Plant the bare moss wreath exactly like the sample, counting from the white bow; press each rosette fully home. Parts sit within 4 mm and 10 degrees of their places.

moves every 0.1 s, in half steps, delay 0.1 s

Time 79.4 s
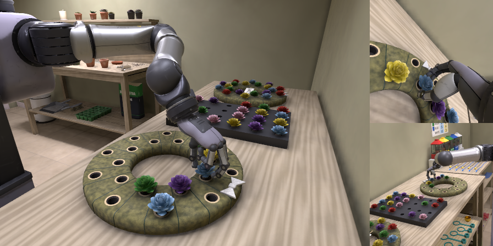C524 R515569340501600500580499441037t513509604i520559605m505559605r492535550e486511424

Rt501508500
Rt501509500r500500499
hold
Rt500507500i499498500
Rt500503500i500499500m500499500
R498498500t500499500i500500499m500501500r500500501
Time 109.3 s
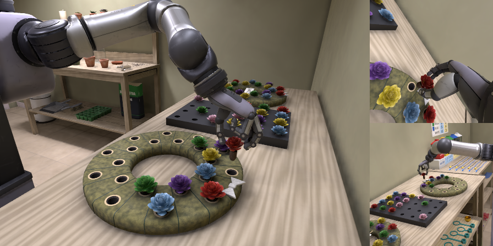C524 R529556345501600500596499472035t513515604i520563605m505563605r492536548e486494418

hold
R498516502
R500534502
R500550502
R500552502
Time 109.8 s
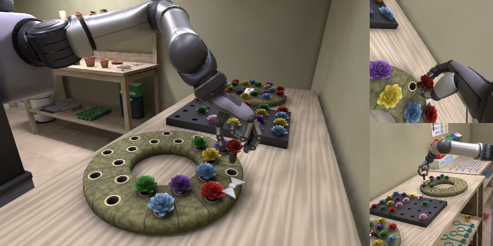C524 R529559345501600500596499472035t513515604i520563605m505563605r492536548e486495418

R498546502t499508499
R498538502
R498528500
R498518500
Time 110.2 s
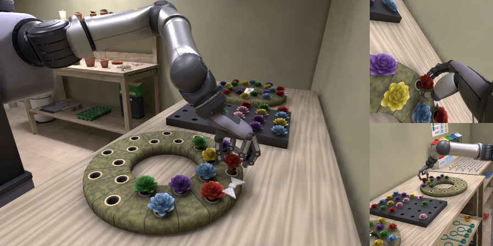C524 R529566345501600500596499472036t512514605i520563605m505563605r492536548e487497416

R498510500
hold
hold
R498500500t501508499i500496500m500496499
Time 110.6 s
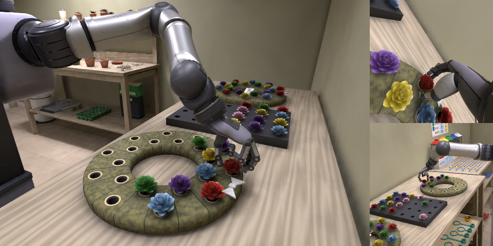C524 R529570346501600500596499472039t512513605i520564605m505564605r492536548e488498416

R498498500t500503500i500499500m500499500
Rt500499500i500501500m500501500
R498496500t500499500i500502500m500502500
R498494500t500498500i500503500m500503500
R498490500t500497500i500504500m500504500
R498480500t500492500i500508500m500508500r500499503
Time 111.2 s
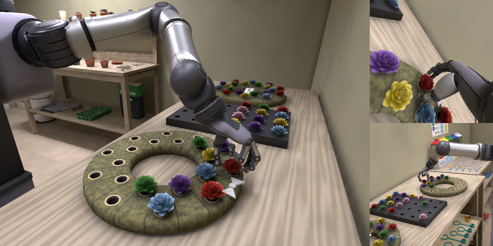C524 R529569345501600500596499472045t512509605i520567605m505567605r492536548e488498416

R498468502t501494500r500498505
R499450504t501497500r500498505
R500432510502498500500r500499504
R504414528502492500500e482476529
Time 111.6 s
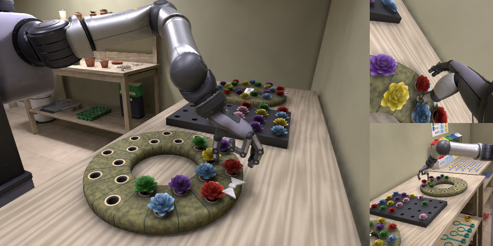C524 R529565346501600500596499472059t512503605i520574605m505575605r492534553e487496417

R508406552500484500500r500500502e473474543
R512414590500474500500m501500500e461474562
R516434624500464500500e451476573
R515460648500456500500e442484581
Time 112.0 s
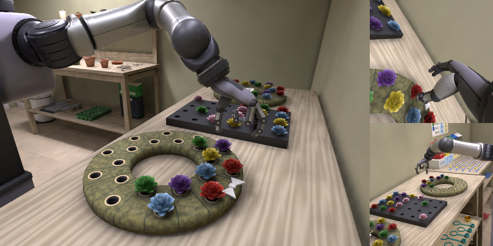C524 R530550353501600500598499480059t513503605i520575605m505575605r492533555e482492424

R512482661500452500500e436490582
R503494666500452500500e432496579
R495498667500452500500e428498574
R486498665500452500500e423500569
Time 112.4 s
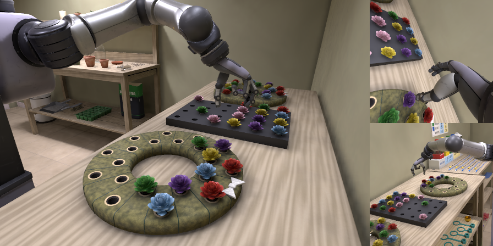C524 R533545376501600500600499503059t513503605i520575605m506575605r492534555e472490438

R478504665500450500500e422502563
R470524658502452502500e426512556
R466548649502454500500e433524550
R464570633502460500500e440534544
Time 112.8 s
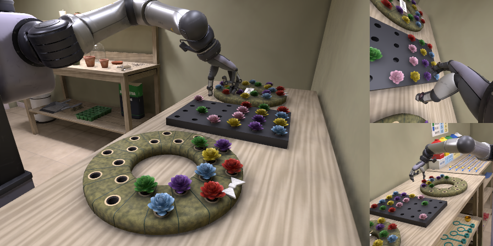C524 R530546408501600500594500535059t513503605i520575605m506575605r492534555e458490449

R463580619500464500500e449540536
R462572603500468500500e455536529
R465556588500472500500e460530523
R468534569502478500500
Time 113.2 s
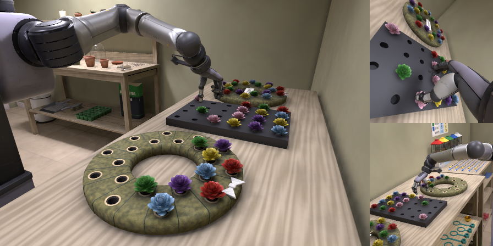C524 R524559430500600500583500556059t513503605i520575605m506575605r492534555e448496456

R476520548502484500500
R484510528
R492508512500496500500
hold
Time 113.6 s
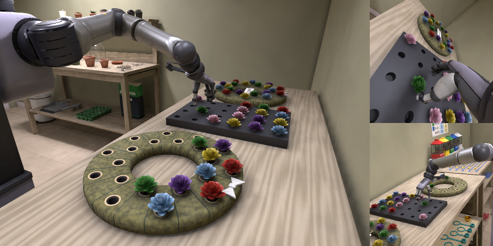C524 R520564440501600501577499564059t513503605i520575605m506575605r492534555e443499459

hold
hold
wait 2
R498520498t500503500i500496500m500496500
R500540498m500495500
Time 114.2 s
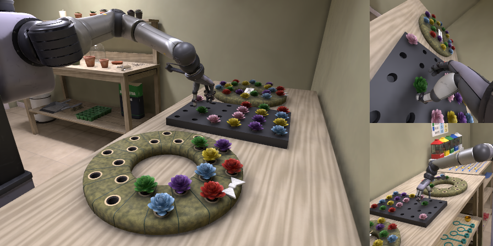C524 R520565440500600500576499565059t513503605i520575605m506575605r492534555e443499459

R500540498t500503500i500495500m500495500
R500522500t500503500i500495500m500495500
Rt500503500i500495500m500495500
Rt500503500i500495500m500495500
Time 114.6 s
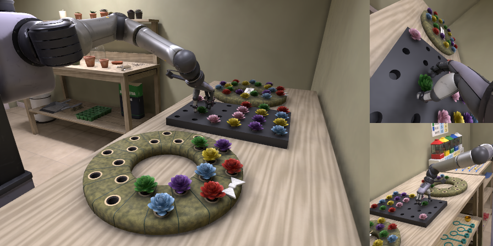C524 R520571440500600500576499565051t513506605i520570605m506570605r492534555e445502459

Rt500503500i500495500m500495500
Rt500503500i500495500m500495500
Rt500500499i500499500m500499500
R498496498t500505499i499498499m500498499r500500499
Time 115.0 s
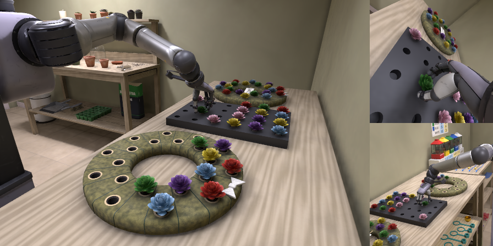C524 R520571440500600500576499565043t513508605i520564606m506565606r492534555e445502459

R498482498t500508500m500497499r500500497
R498462498i499497500e492484500
R499438494500502500500t500508500i500496500m500496499e493472495
R502420483500506500500i500495500m500495499r500500498e494462493
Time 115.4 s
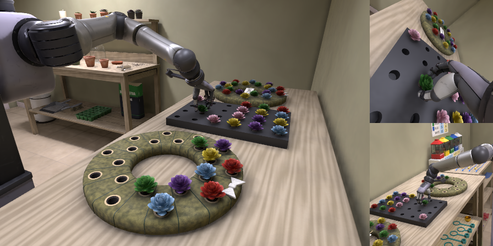C524 R520569440500600500576499565041t513510605i520564605m506564605r492534553e444501459

R512410452500514500500r500500498e509454486
R520416417500524500500r500500498e530456477
R526440379500536500500e551466470
R527464355500546500500r500501498e566478465
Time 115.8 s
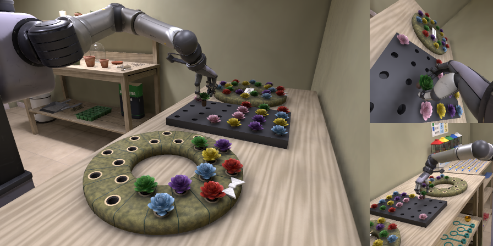C524 R522555433500600500581499559039t512511605i520562605m506563605r492534551e445494457

R521484339500550500500e577488458
R514494333500552500500e580492453
R501498334500550500500t501508499i500496499m499495499r500501499e580496447
R491498332500550500500e579498441
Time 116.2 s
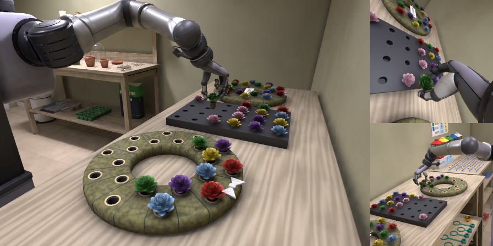C524 R526551407500600501594499535038t512511605i520562605m506562605r492535549e457491450

R479498335498550500500e574500438
R469498335498552500500e570500431
R455500338498552500500e566502428
R445500340500550498500e564504422
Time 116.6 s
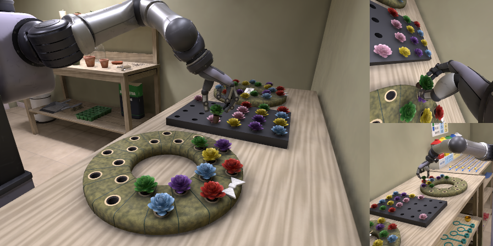C524 R524550378500600501600500505037t513512604i520561605m505561605r492535548e471490439

R435498347500550498500e559504417
R425498351498550500500e554506414
R414498357498552500500e548508411
R405498361498552500500e544514406
